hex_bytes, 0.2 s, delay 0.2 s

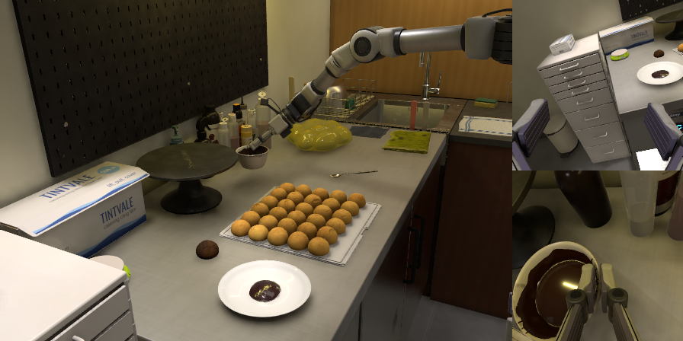R -26 524 1525, -78 62 -7, 14 28 95, 5. L 267 359 427, -87 10 48, 48 33 81, 96. Camera 628, -2 38 93, 100 4 0

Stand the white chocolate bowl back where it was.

78D8308677F77FD805FEE801801805800800800000
